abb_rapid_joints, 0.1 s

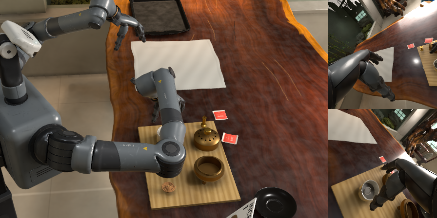R joints 67 53 -56 102 -128 79 -118, 580 -58 934, 0 1 -100, 100 -1 0, 96, tips 17 -13 122, 29 106 123, 6 107 125, -13 40 67. L joints 62 63 -31 118 65 -98 56, 578 182 1127, 0 0 -100, -100 0 0, 96, tips 17 13 122, 29 -106 123, 6 -107 125, -18 -107 121. Torso joints 595. Base. Camera -288 -1119 2100, 48 60 -64, 79 -61 3
T_ROB_R: MoveAbsJ [67.2,52.6,-56.0,101.9,-128.0,79.4,-118.1], vmax, fine, tool0;
T_ROB_R: g_MoveTo 96.0;
T_ROB_R: Set_thumb [16.9,-13.0,121.8];
T_ROB_R: Set_index [29.1,106.0,123.5];
T_ROB_R: Set_middle [5.6,107.1,124.6];
T_ROB_R: Set_ring [-13.1,40.1,67.2];
T_ROB_L: MoveAbsJ [62.1,63.5,-30.8,118.3,64.5,-98.3,56.3], vmax, fine, tool0;
T_ROB_L: g_MoveTo 96.0;
T_ROB_L: Set_thumb [16.9,12.7,122.0];
T_ROB_L: Set_index [29.1,-106.0,123.5];
T_ROB_L: Set_middle [5.6,-106.9,124.6];
T_ROB_L: Set_ring [-18.0,-107.0,121.0];
Set_torso [595.5];
Set_base [0.0,0.0,0.0];

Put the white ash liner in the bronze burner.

T_ROB_R: MoveAbsJ [67.0,52.9,-56.0,102.4,-128.3,79.1,-117.8], vmax, fine, tool0;
T_ROB_R: Set_thumb [16.8,-12.7,121.9];
T_ROB_R: Set_index [29.1,105.9,123.5];
T_ROB_R: Set_middle [5.6,107.0,124.6];
T_ROB_R: Set_ring [-13.0,40.1,67.1];
